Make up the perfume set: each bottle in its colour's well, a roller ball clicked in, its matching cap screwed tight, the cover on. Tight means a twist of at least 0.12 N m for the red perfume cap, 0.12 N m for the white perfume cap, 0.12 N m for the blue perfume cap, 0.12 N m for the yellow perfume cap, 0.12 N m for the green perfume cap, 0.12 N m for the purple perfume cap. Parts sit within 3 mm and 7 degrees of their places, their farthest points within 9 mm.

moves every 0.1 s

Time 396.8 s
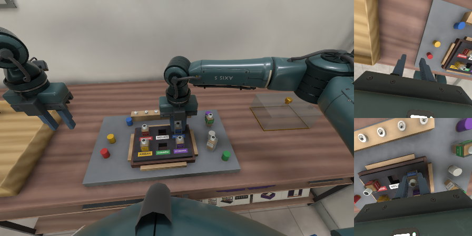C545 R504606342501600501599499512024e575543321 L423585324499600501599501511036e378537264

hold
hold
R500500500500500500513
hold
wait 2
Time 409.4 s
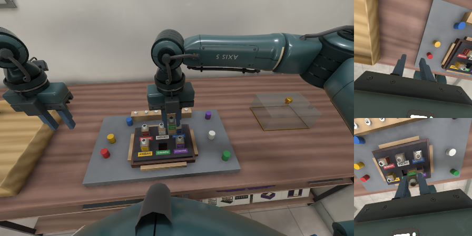C545 R498588330501600500599499514024e574533321 L423585324499600501599501511036e378537264

R475520482500503501500
R485524489
R493523495500501500500
R497515499
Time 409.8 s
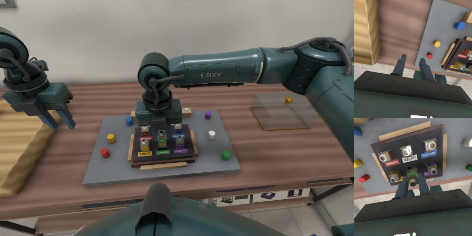C545 R492598325501600500599499512024e567538322 L423584324499600501599501511036e378537264

R499506500
R500501500
hold
hold
R500501500
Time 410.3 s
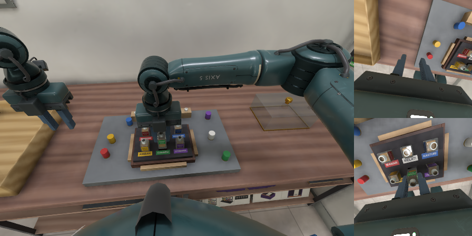C545 R492599325501600500599499512024e566539322 L423585323499600501599501511036e378537264

R500502500
R500504500
R500505500
R500506500
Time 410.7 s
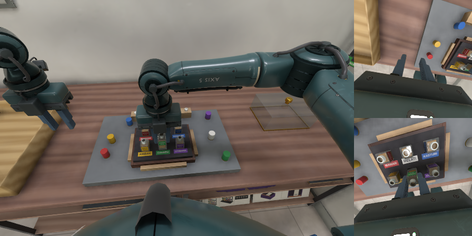C545 R492600325501600500599499512024e566539322 L423585323499600501599501511036e378537264

R500505500
R500505500
R500506500
R500506500
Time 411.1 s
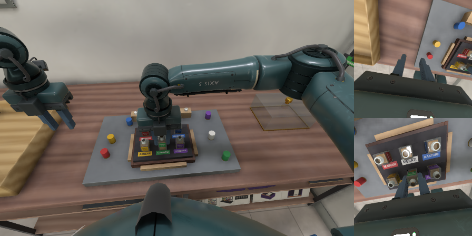C545 R492603326501600500599499512024e566541322 L423585324499600501599501511036e378537264

R500506500
R500506500
R500506500
R500505500
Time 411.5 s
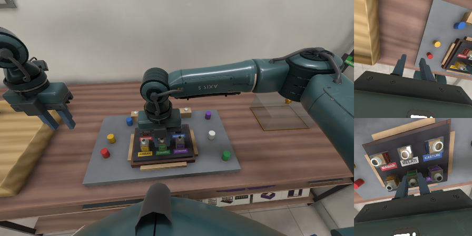C545 R492605326501600500599499512024e566542322 L423585323499600501599501511036e378537264

R500503500
hold
hold
R500501500500500500511
hold
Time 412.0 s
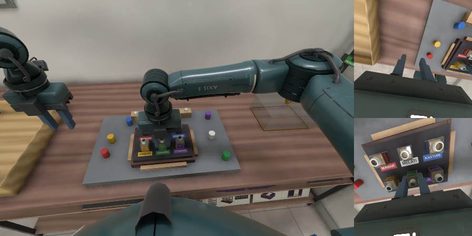C545 R492606326501600501599499512030e566542322 L423585324499600501599501511036e378537264

hold
hold
R500494500
R500483500
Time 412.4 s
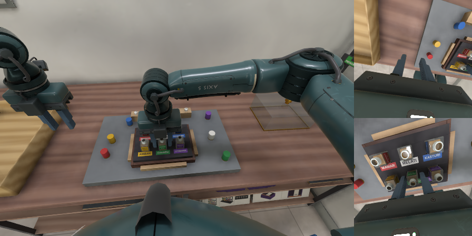C545 R492604326501600501599499512035e566542322 L423585324499600501599501511036e378537264

R501472505
R504466515
R507470529
R510484543e503489499
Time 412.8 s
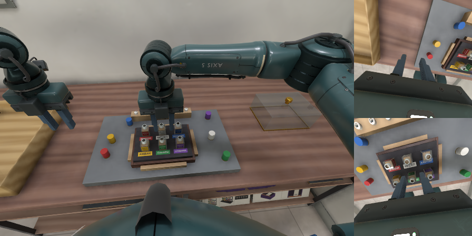C545 R494592334500600500599499512035e567536322 L423584324499600501599501511036e378537264

R513495552
R514500555
R514501554
R512502552
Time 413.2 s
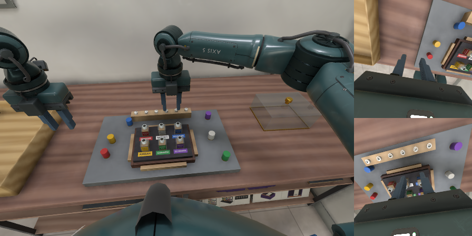C545 R499592356501600499599500512035e566536322 L423585323499600501599501511036e378537264

R510507546
R508518534
R505526520
R502527509
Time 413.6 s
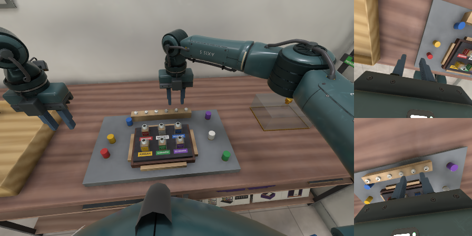C545 R502599368501600499599499512035e561540322 L423585323499600501599501511036e378537264

R500520503501500500500
R500510501
R500503500
hold
hold
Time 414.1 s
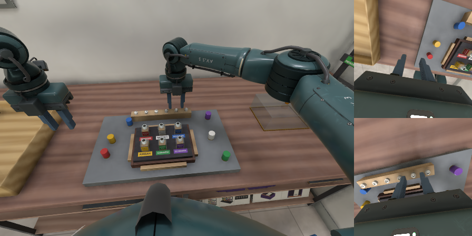C545 R502603369501600500599499512035e561543323 L423585324499600501599501511036e378537264

R500505499500500500489
R501511499
R501513499
R501510499
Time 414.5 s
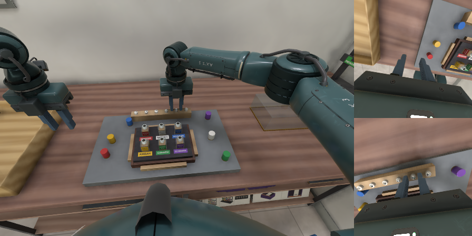C545 R502607368501600500599499512024e561544322 L423585324499600501599501511036e378537264

R500506500
hold
hold
hold
R500500500500500500475
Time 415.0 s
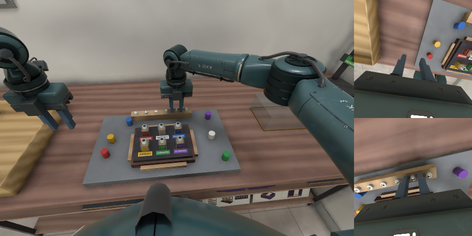C545 R502608368501600500599499512024e561545322 L423585324499600501599501511036e378537264

hold
hold
hold
hold
hold
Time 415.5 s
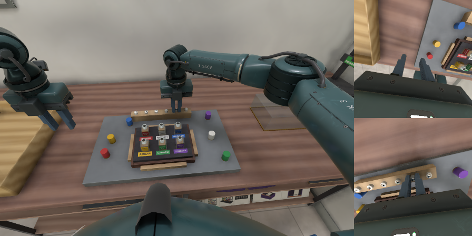C545 R502608368501600500599499512012e561545322 L423585324499600501599501511036e378537264

R500493499
R500481499
R501469492
R501463480
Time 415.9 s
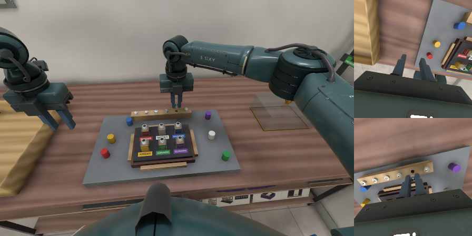C545 R502600366501600500599499512012e563541322 L423585323499600501599501511036e378537264

R502468466
R503480454
R504492446
R504498445
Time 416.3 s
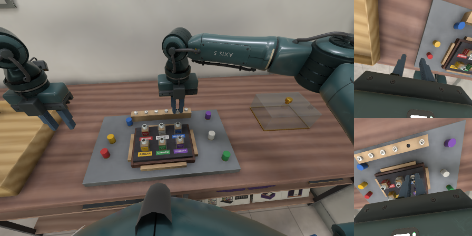C545 R504592347501600501599499512012e573536321 L423585324499600501599501511036e378537264

R504501448
R504502455
R503504464
R501507473e504501499
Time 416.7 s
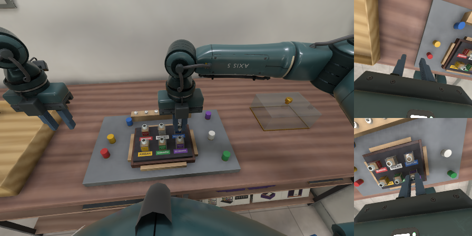C545 R506593330501600501599499512012e579536320 L423585324499600501599501511036e378537264

R501508483e503499499
Re500501500
R500501498
hold
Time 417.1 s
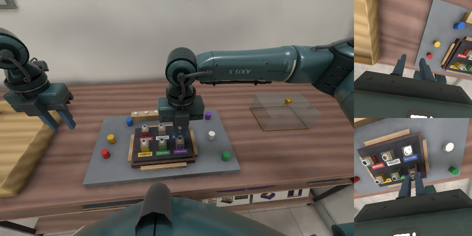C545 R506595327501600501599499512012e580537320 L423585324499600501599501511036e378537264

hold
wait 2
R500501501
R500503501
R500505500
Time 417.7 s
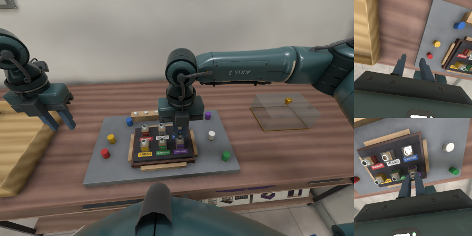C545 R506596327501600501599499512012e580537320 L423585324499600501599501511036e378537264

R500506500
R500506500
R500506500
hold
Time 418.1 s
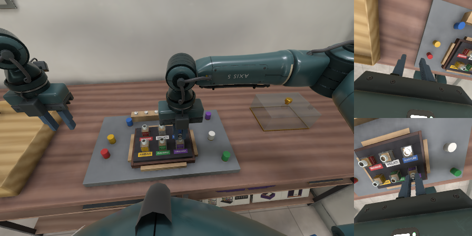C545 R506598327501600501599499512012e580538320 L423585324499600501599501511036e378537264

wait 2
R500501500
R500503500
R500505500
R500507500
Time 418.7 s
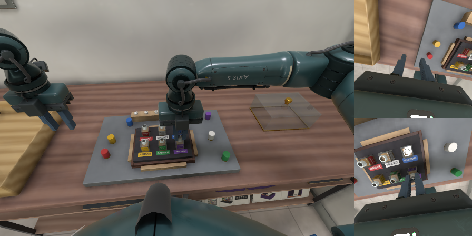C545 R506599327501600501599499512012e580539320 L423585324499600501599501511036e378537264

R500509500
R500512500
R500514500499500500500
R500516500
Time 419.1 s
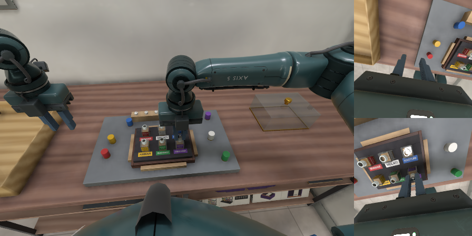C545 R506599328500600501599499512012e580539321 L423585324499600501599501511036e378537265

R500519500
R500501501
hold
hold
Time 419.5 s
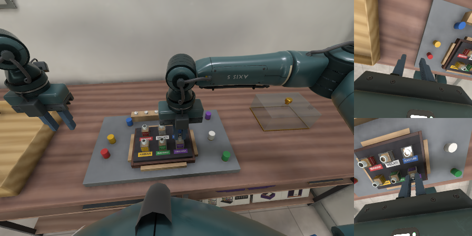C545 R506598328501600500599499512012e580539320 L423585324499600500599501511036e378537264

hold
hold
R500501500500500500500
R500500500
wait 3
R500500500500500500513
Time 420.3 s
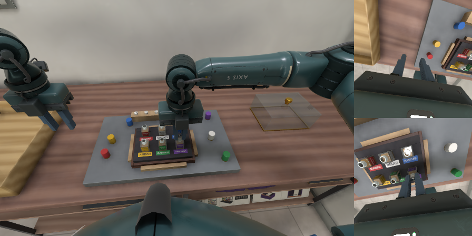C545 R506598327501600501599499512012e580539320 L423585324499600501599501511036e378537264

hold
hold
hold
R500496501
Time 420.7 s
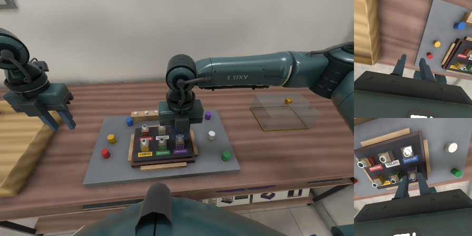C545 R506598327501600501599499512025e580539320 L423585324499600501599501511036e378537264

R500486501
R498478508
R493478522
R488484536
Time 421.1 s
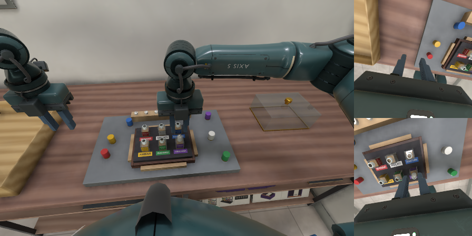C545 R504591331500600501599499512025e578536320 L423585324499600501599501511036e378537264

R485492545
R484498550
R483501552
R484503551
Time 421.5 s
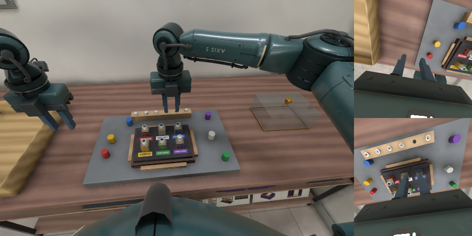C545 R498589351501600499599499512025e567536322 L423585324499600501599501511036e378537264

R485509546
R488517537
R492526524
R496530513
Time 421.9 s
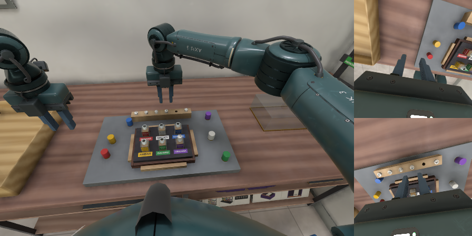C545 R493595366501600499599500512025e553539322 L423585324499600501599501511036e378537264

R498529505
R499521502
hold
R500503500
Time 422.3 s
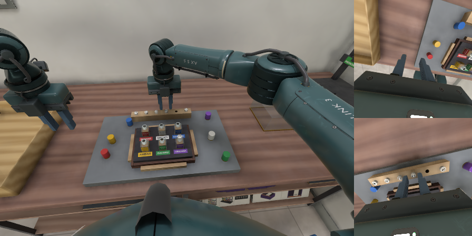C545 R492604367501600500599500512025e551544322 L423585324499600501599501511036e378537264

hold
hold
R501506500
R502511499
R501512499
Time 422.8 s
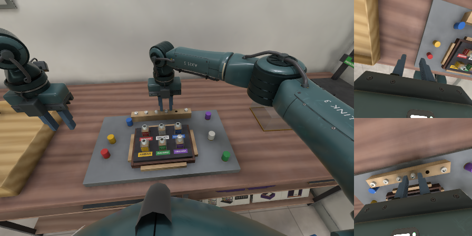C545 R492606367501600500599499512025e552545322 L423585324499600501599501511036e378537264

R500509500
R500505500
hold
hold
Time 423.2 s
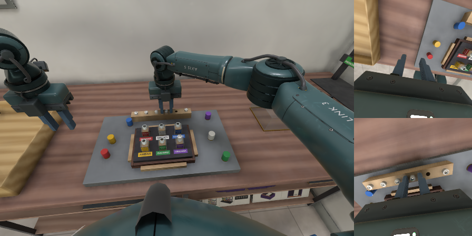C545 R493609367501600500599499512025e552546322 L423585323499600501599501511036e378537264

hold
R500500500500500500475
hold
hold
hold
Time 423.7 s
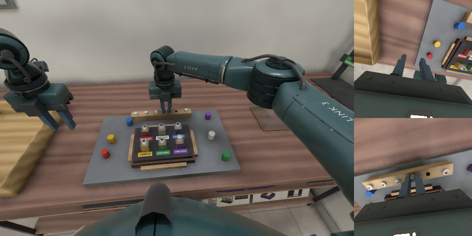C545 R493609367501600500599499512012e552546322 L423585323499600501599501511036e378537264

hold
hold
R500494500
R500482499
R503470493
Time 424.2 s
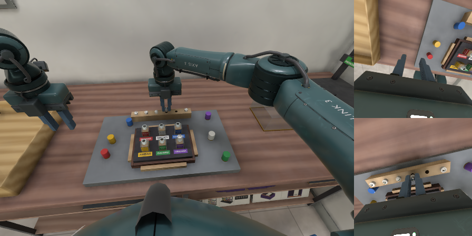C545 R493604366500600500599500512012e552545322 L423585323499600501599501511036e378537264

R507464484
R513469473
R517480463
R519491459
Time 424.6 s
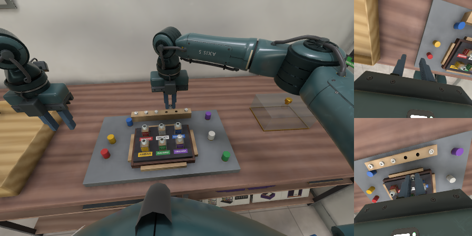C545 R498593355500600501599499512012e564538322 L423585324499600501599501511036e378537264

R517498461
R514503468
R510508476
R506509485
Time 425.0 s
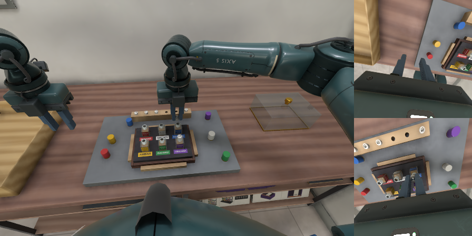C545 R504595343501600501599499512012e575538321 L423585324499600501599501511036e378537264

R503505493
hold
hold
hold
R500501500
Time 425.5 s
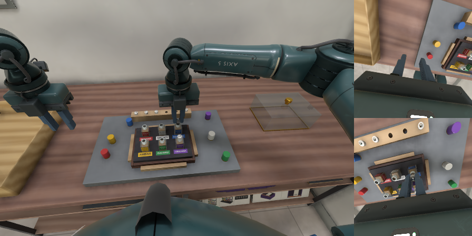C545 R504595342501600500599499512012e576539321 L423585323499600501599501511036e378537264

R500502500
R500504500
R500505500
R500506500
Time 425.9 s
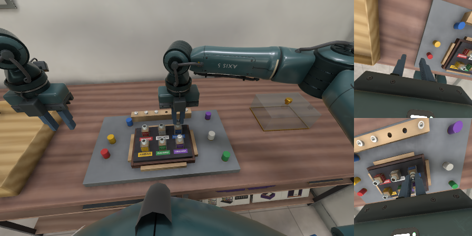C545 R504597342501600500599499512012e576539321 L423585324499600501599501511036e378537264

R500506500
R500504500
R500502500
hold
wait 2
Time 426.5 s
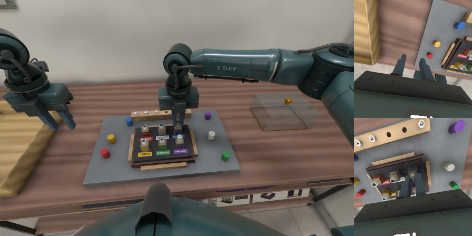C545 R504598342501600500599499512012e576540321 L423585324499600501599501511036e378537264

R500504500e500499500
R500506500e500500500
R500508500e500502500
R500510500e500505500
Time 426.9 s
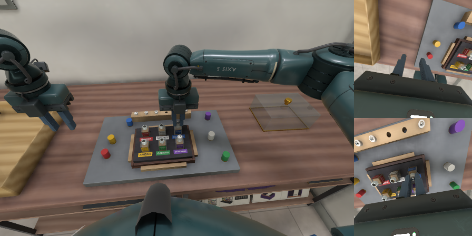C545 R504599342501600501599499512012e576540321 L423585324499600501599501511036e378537265

R500512500e500505500
R500515500
R500517500
R500520500
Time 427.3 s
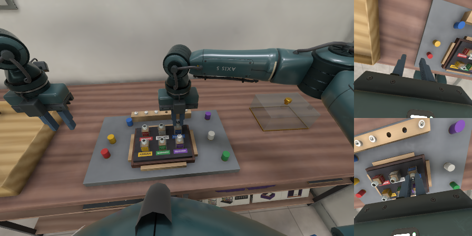C545 R504599343501600501599499512012e576540322 L423585324499600501599501511036e377537265

R500501502
R500501501
hold
hold
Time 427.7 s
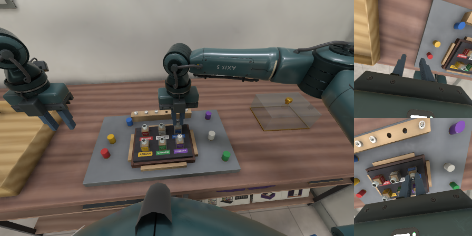C545 R504598342501600501599499512012e576539321 L423585323499600501599501511036e378537264

hold
hold
R500500500
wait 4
R500500500500500500513
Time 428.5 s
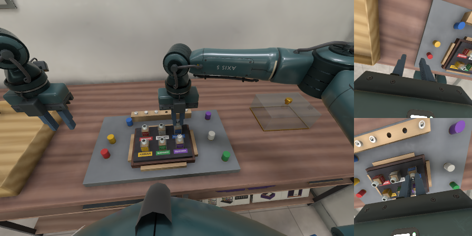C545 R504598342501600500599499512012e576539321 L423585324499600501599501511036e378537264

hold
hold
hold
R500496500
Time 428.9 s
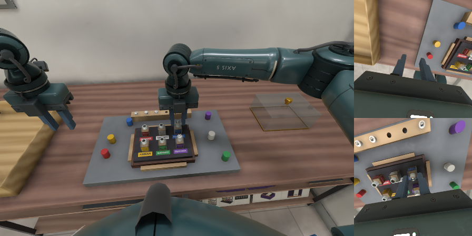C545 R504598342501600500599499512025e576539321 L423585324499600501599501511036e378537264

R501486501
R503478508
R507476521
R510480534
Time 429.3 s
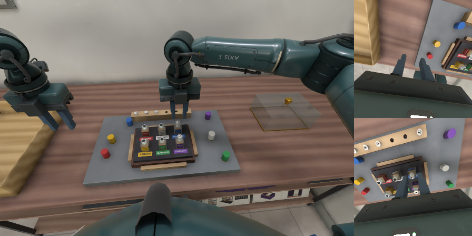C545 R505591346501600500599499512025e576536321 L423585324499600501599501511036e378537264

R513490542
R514502544
R513514541
R510523533
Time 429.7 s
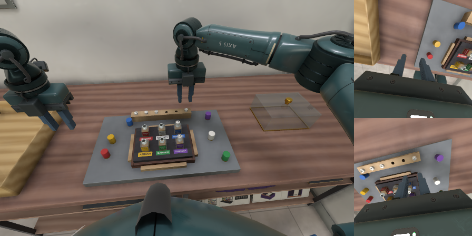C545 R511590363500600500599500512025e573537322 L423585324499600501599501511036e378537264

R506529521
R504529511501501500500
R501526505
R500518502
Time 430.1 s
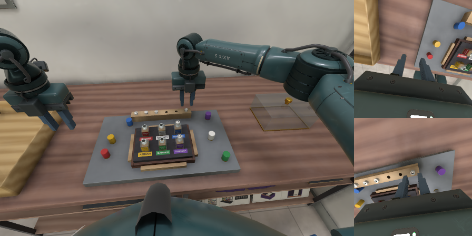C545 R512602369500600500599500511025e570542322 L423585323499600501599501511036e378537264

R500509500
hold
hold
hold
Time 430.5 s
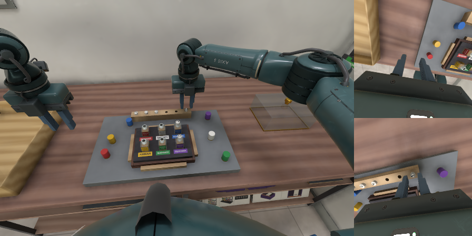C545 R512604369500600500599499511025e570543322 L423585324499600501599501511036e378537264

R500506500
R500511500
R500513500
R500509500
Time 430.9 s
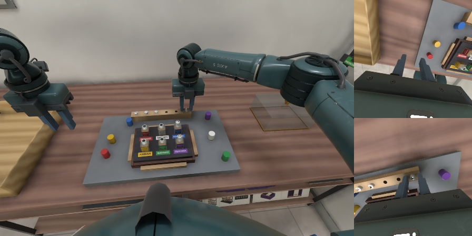C545 R512608369501600500599499511025e570545322 L423585323499600501599501511036e378537264

R500505500
hold
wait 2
R500500500500500500475
hold
